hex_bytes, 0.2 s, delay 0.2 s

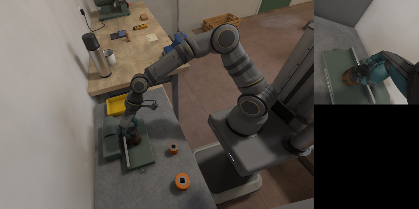R -171 549 328, -1 100 -1, -71 -1 -71, 34, tips 12 16 104, 18 62 105, 4 63 105. Base. Camera 672, -8 76 64, 99 11 0

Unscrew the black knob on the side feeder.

8008008008008008008238017E9802802814801800812802800800800
